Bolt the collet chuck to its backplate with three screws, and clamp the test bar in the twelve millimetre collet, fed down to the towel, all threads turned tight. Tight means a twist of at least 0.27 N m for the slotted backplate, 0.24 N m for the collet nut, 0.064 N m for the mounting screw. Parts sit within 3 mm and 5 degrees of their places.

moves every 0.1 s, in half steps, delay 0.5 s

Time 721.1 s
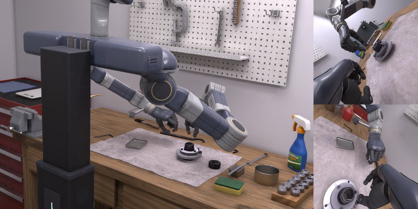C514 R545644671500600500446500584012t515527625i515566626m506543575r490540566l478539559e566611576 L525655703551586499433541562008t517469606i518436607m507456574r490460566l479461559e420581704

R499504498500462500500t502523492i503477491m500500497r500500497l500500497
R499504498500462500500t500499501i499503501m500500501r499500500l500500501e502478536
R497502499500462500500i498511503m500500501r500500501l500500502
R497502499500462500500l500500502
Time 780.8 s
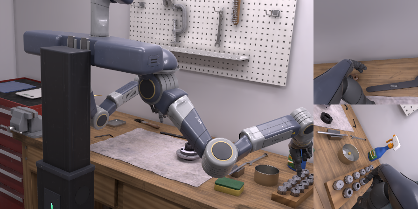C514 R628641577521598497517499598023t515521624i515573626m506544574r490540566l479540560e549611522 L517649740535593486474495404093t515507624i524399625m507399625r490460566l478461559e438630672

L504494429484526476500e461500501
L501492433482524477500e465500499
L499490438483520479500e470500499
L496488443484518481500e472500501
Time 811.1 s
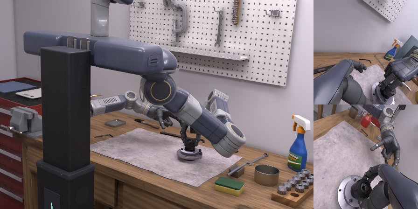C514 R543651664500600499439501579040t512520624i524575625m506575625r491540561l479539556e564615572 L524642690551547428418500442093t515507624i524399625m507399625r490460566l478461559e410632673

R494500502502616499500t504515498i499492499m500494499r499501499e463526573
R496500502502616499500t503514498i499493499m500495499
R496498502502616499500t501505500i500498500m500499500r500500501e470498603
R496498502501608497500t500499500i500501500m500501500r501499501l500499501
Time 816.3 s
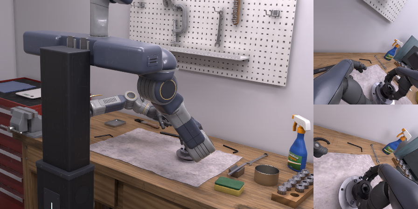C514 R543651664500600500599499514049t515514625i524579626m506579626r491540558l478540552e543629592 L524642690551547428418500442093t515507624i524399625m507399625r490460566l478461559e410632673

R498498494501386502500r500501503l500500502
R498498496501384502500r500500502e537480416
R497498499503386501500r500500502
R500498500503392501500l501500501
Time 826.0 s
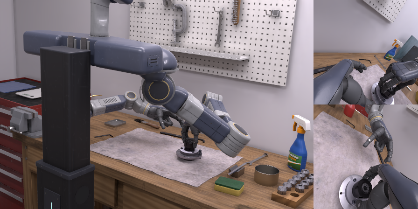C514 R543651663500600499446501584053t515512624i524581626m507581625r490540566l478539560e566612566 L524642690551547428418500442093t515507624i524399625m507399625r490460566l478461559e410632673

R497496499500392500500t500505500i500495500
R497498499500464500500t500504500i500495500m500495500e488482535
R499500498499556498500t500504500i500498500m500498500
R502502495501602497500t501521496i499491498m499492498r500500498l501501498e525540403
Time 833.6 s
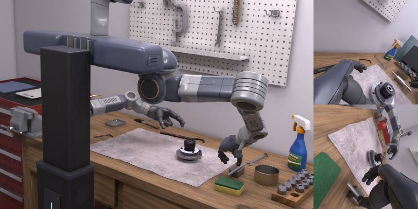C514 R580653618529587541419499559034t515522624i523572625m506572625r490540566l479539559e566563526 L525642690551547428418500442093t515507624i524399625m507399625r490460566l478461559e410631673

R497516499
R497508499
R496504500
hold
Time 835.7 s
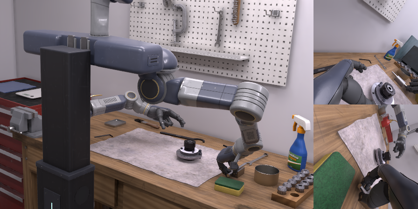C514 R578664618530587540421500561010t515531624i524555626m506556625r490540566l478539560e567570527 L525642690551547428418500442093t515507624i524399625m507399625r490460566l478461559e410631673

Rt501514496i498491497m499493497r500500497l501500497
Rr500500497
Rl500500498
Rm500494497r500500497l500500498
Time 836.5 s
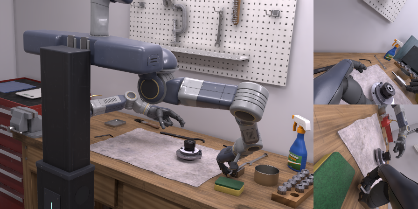C514 R578664618530587540421500561006t515532624i524552626m506553625r491540561l480539555e567570527 L524642690551547428418500442093t515507624i524399625m507399625r490460566l478461559e410631673

Rt502515496r500501499l500501498e495516493
Re489530483
Re483538479 Le501500502
Rr500501499l500501499e480544478
Re482542483
R500496500498500501500e487532490
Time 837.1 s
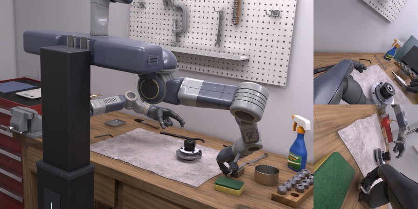C514 R578664618530587540421500561006t515532624i524552626m507553625r490540558l479540553e567570527 L524642690551547428418500442093t515507624i524399625m507399625r490460566l478461559e410631673

R501488502496500502500m499495498r500502499
R502478504493502505500
R503468507489500509500
R506458510487500510500
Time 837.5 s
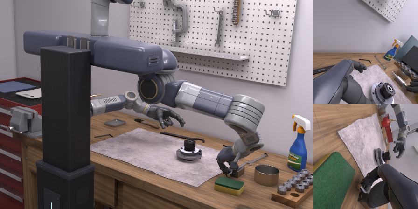C514 R578664618530587540421500561006t515532624i524553626m507553625r490541556l478542551e563578522 L524641690551547428418500442093t515507624i524399625m507399625r490460566l478461559e410631673

R510454513487500510500
R511454517487500510500
R513454521487500510500
R513456523487500510500
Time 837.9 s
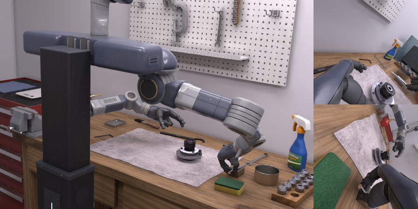C514 R579660618527590535421500561006t515532624i524553626m506553625r490543555l478542550e564577523 L525642690551547428418500442093t515507624i524399625m507399625r490460566l478461559e410631673

R517460526489500509500
R520464528489500509500
R523468530489500509500
R524472533489500509500
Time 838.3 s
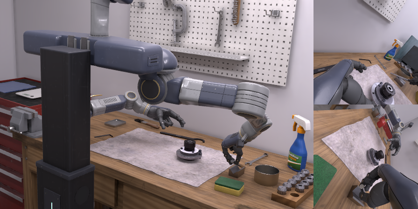C514 R581652621521594526421501561005t515533624i524552626m506553625r490543555l478542550e568570529 L525642690551547428418500442093t515507624i524399625m507399625r490460566l478461559e410631673

R525474535489500509500
R526478537487502510500
R527484539486502508500
R526486537488500507500t504513496
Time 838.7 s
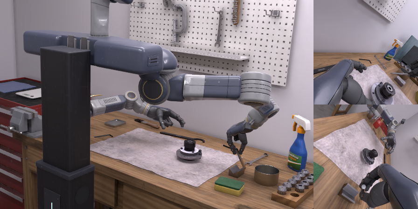C514 R586644627514598517421501561004t514533624i524552626m506553625r490543555l478542550e573563539 L525642690551547428418500442093t515507624i524399625m507399625r490460566l478461559e410631673

R524486531490500508500
R516478524493500505500
R509464516496500502500t503508497i498493497m500497498
R499452509498500501500
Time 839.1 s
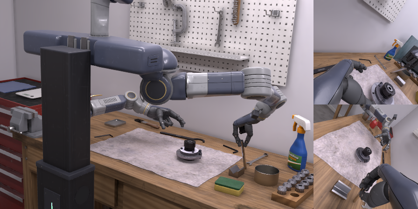C514 R592639635506600507421500561003t514534624i524552625m506553625r490543555l478542550e577562552 L525642690551547428418500442093t515507624i524399625m507399625r490460566l478461559e410631673

R487446505t502510496i498492497
R477446507t502512496
R470450510t502513496i497492497m499496498
R471460509e498490496
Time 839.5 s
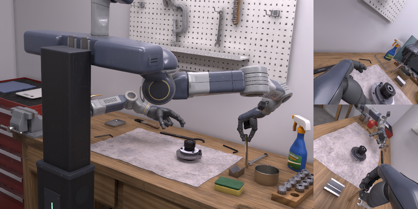C514 R597635641501600500421500561003t515534624i524552625m506553625r490543555l478542550e578563566 L525642690551547428418500442093t515507624i524399625m507399625r490460566l478461559e410631673

R479472506e500504496
R486484503i498491496
hold
hold
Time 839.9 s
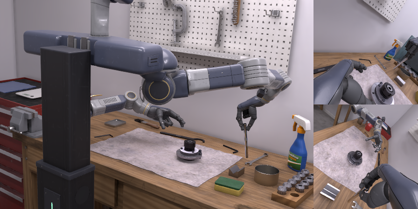C514 R594624643501600500421501561003t516534623i525552625m506553624r490543555l478542550e577557567 L524642690551547428418500442093t515507624i524399625m507399625r490460566l478461559e410631673

hold
hold
Re503516501
Re506530498
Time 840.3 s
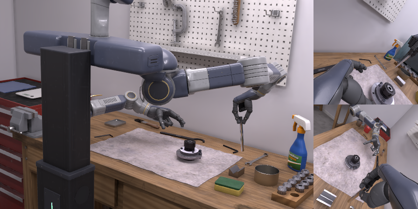C514 R590619644501600500421501561002t515534624i524552625m506552624r490543555l478542550e577555565 L525642690551547428418500442093t515507624i524399625m507399625r490460566l478461559e410632673

R495494498e506528498
R485490500
R472482505502500499500
R454470510504498498500
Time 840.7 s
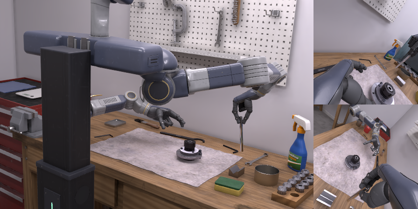C514 R590619644500600500421501561002t515534623i524551625m506552624r490543555l478542550e577555565 L525642690551547428418500442093t515507624i524399625m507399625r490460566l478461559e410632673

R438462512e497492488
R426464515504498498500e499502487
R420474515504498498500e501512493
R418486516506498498500e501514493
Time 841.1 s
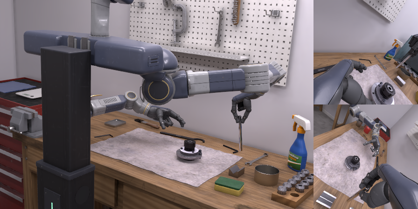C514 R587617645500600500421500561002t515535623i524551625m506552624r490543555l478542550e578559563 L525642690551547428418500442093t515507624i524399625m507399625r490460566l478461559e410631673

R419494518506498500500
R419498518504498500500
R419500518504498498500m500497499
R418502516506498498500
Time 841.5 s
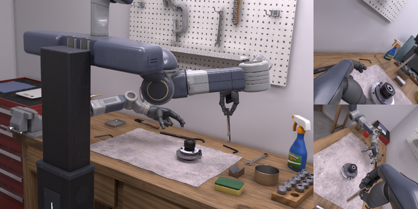C514 R575611648502600503420500560002t515535623i524551625m506552624r490543555l478542550e577558560 L524642690551547428418500442093t515507624i524399625m507399625r490460566l478461559e410632673

R424502514506498500500
R435506511504498500500t502512496i497490496m500495498
R450510510
R464512508
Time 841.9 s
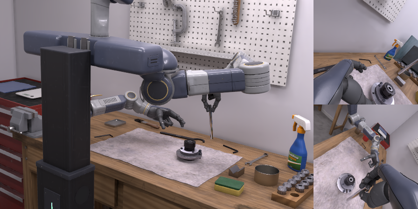C514 R557610652503600506419499559002t515535623i524551625m506552624r490543555l478542550e577559559 L525642690551547428418500442093t515507624i524399625m507399625r490460566l478461559e410632673

R476512505
R483510500
R491506499
hold
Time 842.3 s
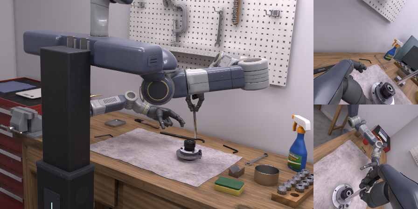C514 R542612656503600509418498557002t515535623i524551625m506552625r490543555l478542550e577557562 L524642690551547428418500442093t515507624i524399625m507399625r490460566l478461559e410632673

R497498499
hold
hold
R506498500502500506500
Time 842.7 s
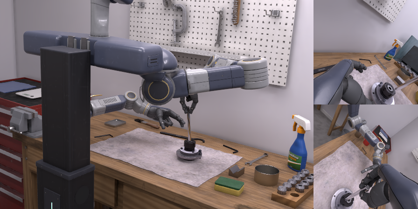C514 R537614657503600509418497557001t515535623i525550625m506552625r490543555l478542550e577557565 L524642690551547428418500442093t515507624i524399625m507399625r490460566l478461559e410632673

R515500500505498511500
R527502502506498519500
R535502505506498526500
R535504507507496527500
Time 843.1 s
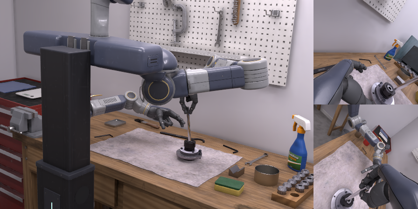C514 R537614657503600509418497557001t515535623i525550625m506552625r490543555l478542550e577557565 L524642690551547428418500442093t515507624i524399625m507399625r490460566l478461559e410632673

R531504507506496526500
R520504502502498516500
R509502501501500508500
R500500500
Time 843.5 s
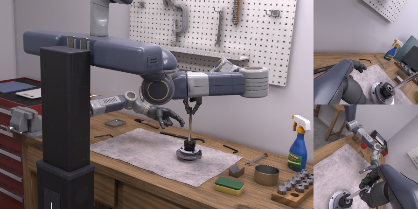C514 R541615658492599512419486556001t515535623i525550625m506552625r490543555l478542550e578563563 L524642690551547428418500442093t515507624i524399625m507399625r490460566l478461559e410632673

hold
hold
hold
R499502498501500502500
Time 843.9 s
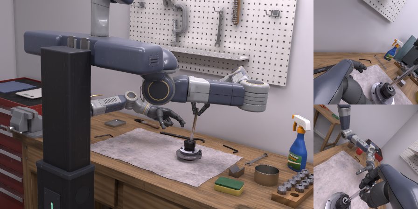C514 R547616659476596515421471554001t515535623i525550625m506552625r490543555l478542550e578574563 L525642690551547428418500442093t515507624i524399625m507399625r490460566l478461559e410632673

R499504498499498503500
R497502499499498503500
R496502500499500503500
hold
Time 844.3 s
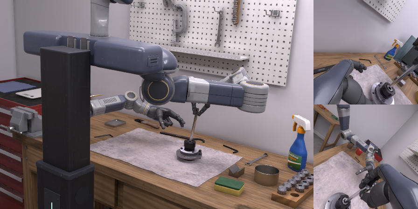C514 R547616659475596516421471554001t515535623i525550625m506552625r490543555l478542550e578575564 L524642690551547428418500442093t515507624i524399625m507399625r490460566l478461559e410632673

hold
hold
hold
hold
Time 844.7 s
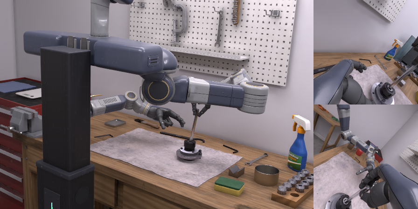C514 R547617660473595515421469554001t515535623i525550625m506552625r490543555l478542550e578576564 L524642690551547428418500442093t515507624i524399625m507399625r490460566l478461559e410632673

R498498496
Ri496490496
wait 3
R497500499
R497502499501500502500
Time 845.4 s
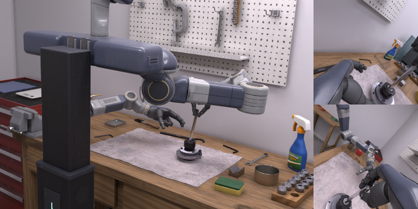C514 R547617659473595515422469554001t515535623i525550625m506552625r490543555l478542550e578576564 L524642690551547428418500442093t515507624i524399625m507399625r490460566l478461559e410632673

R497502499
R499502498
R500502496
R500502496
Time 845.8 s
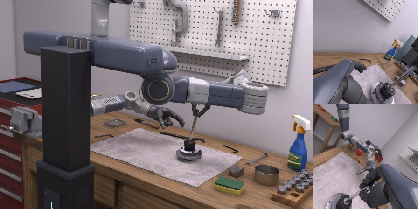C514 R547617659473595515422469554002t515535623i523551625m506552625r490543555l478542550e578576564 L524642690551547428418500442093t515507624i524399625m507399625r490460566l478461559e410632673

R500502496
R499502498499500498500
R496502502498500494500
R491502506495500493500
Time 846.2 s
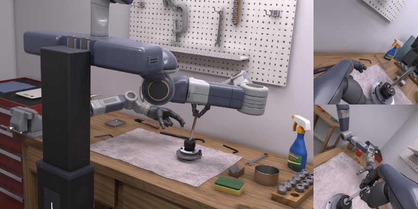C514 R547618659472595515422468554002t515535623i523551625m506552625r490543555l478542550e578577564 L524642690551547428418500442093t515507624i524399625m507399625r490460566l478461559e410632673

R486500508493500492500t501512497i498490496
R482500509492500490500
R485502510492500490500
R487502510494500490500
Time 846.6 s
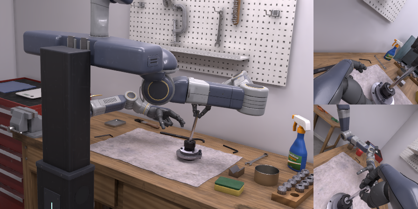C514 R548618659472595515422469554002t515535623i523551625m506552625r490543555l478542550e578577564 L524642690551547428418500442093t515507624i524399625m507399625r490460566l478461559e410632673

R486502508494500491500
R488502507493500494500
R488500507495500493500
R488500507495500493500t502512496i496490496
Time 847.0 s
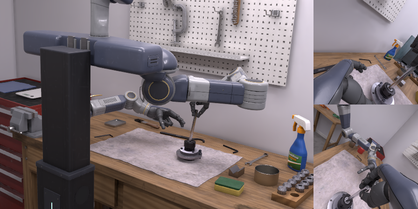C514 R546618660478597510420476555001t515535624i524550625m506552625r490543555l478542550e578573567 L524642690551547428418500442093t515507624i524399625m507399625r490460566l478461559e410632673

R487500505495500493500
R493500503496500495500
R496502500
R497502499
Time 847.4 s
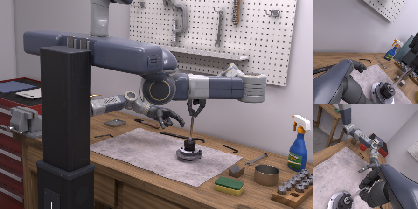C514 R544619662483598505419483556001t515535624i524550625m506552625r490543555l478542550e578569571 L524642690551547428418500442093t515507624i524399625m507399625r490460566l478461559e410632673

R497504499
hold
R497502499
hold
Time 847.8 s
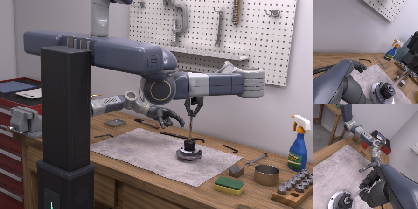C514 R542619664488599502418489557002t515534624i523551626m506552625r490543555l478542550e578566574 L524642690551547428418500442093t515507624i524399625m507399625r490460566l478461559e410632673

hold
hold
R497504499
R497512499
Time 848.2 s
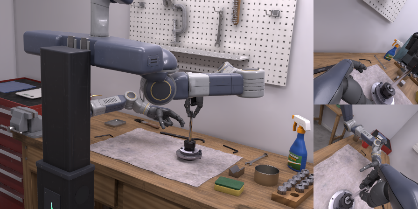C514 R542620664488599501418489557002t515534624i523551626m506552625r490543555l478542550e578566575 L524642690551547428418500442093t515507624i524399625m507399625r490460566l478461559e410632673

R499520498
R499528498
R497532499
R497532499
R499530498
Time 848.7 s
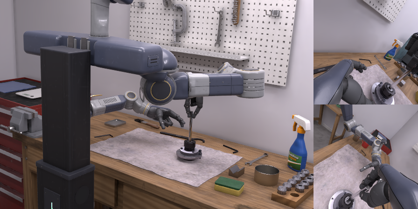C514 R542622664488599501418489556002t515534624i523551626m506552625r490543555l478542550e578567575 L524642690551547428418500442093t515507624i524399625m507399625r490460566l478461559e410632673

R497530497
R497526497
R497522499
R499516498
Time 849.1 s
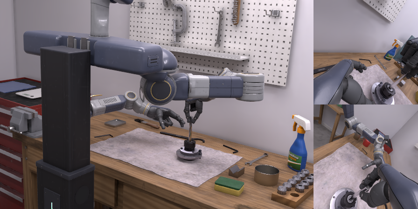C514 R542628664488599501418489557002t515534624i523551626m506552625r490543555l478542550e578571575 L524642690551547428418500442093t515507624i524399625m507399625r490460566l478461559e410632673

R497512499
R497508499
R499508498
hold
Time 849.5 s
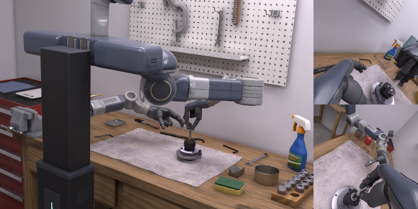C514 R542634664488599501418489557002t515534624i523551626m506552625r490543555l478542550e578574575 L524642690551547428418500442093t515507624i524399625m507399625r490460566l478461559e410632673

hold
hold
R500498500500500500500
hold
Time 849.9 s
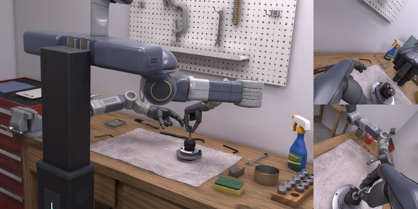C514 R542637664488599502418489557002t515534624i523551626m506552625r490543555l478542550e578575576 L524641690551547428418500442093t515507624i524399625m507399625r490460566l478461559e410632673

hold
hold
R497500497
R497498499
hold
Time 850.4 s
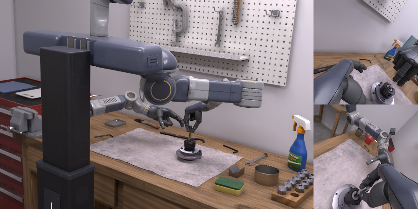C514 R542636664488599502418489557002t515534624i523551626m506552625r490543555l478542550e578575576 L524642690551547428418500442093t515507624i524399625m507399625r490460566l478461559e410632673

hold
hold
hold
hold
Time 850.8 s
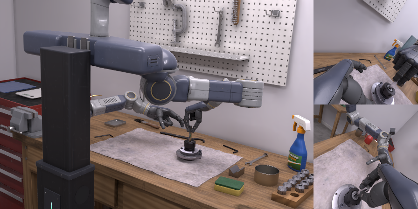C514 R542637664488599502418489557002t515534624i523551626m506552625r490543555l478542550e578575576 L524642690551547428418500442093t515507624i524399625m507399625r490460566l478461559e410632673

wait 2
Rt501511496i498491496m500496498
R497502497t500505498i499496498m500498499
R497506497t500499500i500501500m500501500
R498506496t500499500i500502500m500502500
Rt500497500i500503500m500503500
R499502498t500497500i500504500m500504500
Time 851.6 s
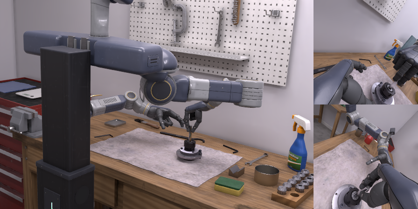C514 R542637664488599502418489557002t515534624i523551626m506552625r490543555l478542550e578575576 L524642690551547428418500442093t515507624i524399625m507399625r490460566l478461559e410632673

Rt501491500i500515500m500512500r500499502l500499501
Rt501484500i500518500m500519500r500498506l501498505
Rt501481500i500519500m500522500r500498504l500498504
Rt500488500i500516500r500497504l501499506
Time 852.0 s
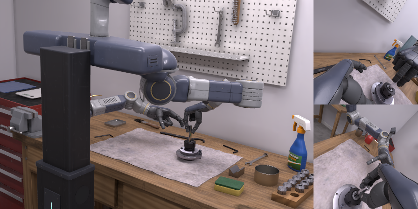C514 R542638664488599502418489557007t514531624i523553625m506555625r490543555l478542550e578576576 L524642690551547428418500442093t515507624i524399625m507399625r490460566l478461559e410632673

Rt500496500r500498504
Rl501500504
Rl500500502
Rr500500502
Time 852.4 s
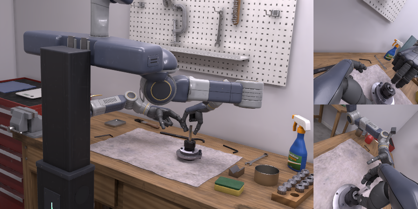C514 R542638664488599502418489557035t515519624i523568625m506570625r490542559l478540553e578576576 L524642690551547428418500442093t515507624i524399625m507399625r490460566l478461559e410632673

hold
R497498499r500501501
R497496499r500501501
hold
R497496499
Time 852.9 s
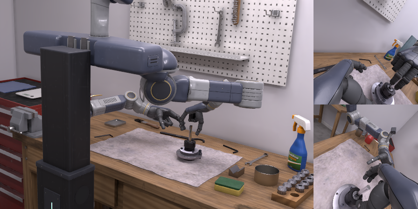C514 R542638664488599502418489557054t515512624i523581625m506581625r490539565l479539559e578576576 L524642690551547428418500442093t515507624i524399625m507399625r490460566l478461559e410632673

R497496499499494498500
R497498499499488498500
R499504498501476497500
R498510496503464497500
R497512499502458495500
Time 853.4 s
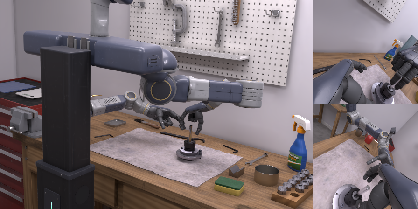C514 R542637664488599502418489557054t515512624i523581625m506581625r490540566l479539559e578575576 L524642690551547428418500442093t515507624i524399625m507399625r490460566l478461559e410632673

R497512499502456495500
R497512499502454495500
R499512498502454495500
R498510496502454495500
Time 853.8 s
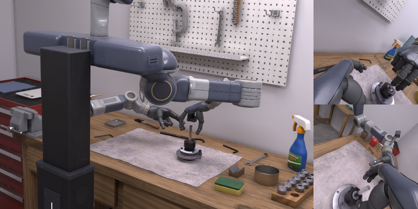C514 R542638664489599501411490545054t515512624i523581625m506581625r490540566l479539559e577576579 L524642690551547428418500442093t515507624i524399625m507399625r490460566l478461559e410632673

R498510496502454495500
R498512496501454493500
R497512499501456493500
R497514499502456495500
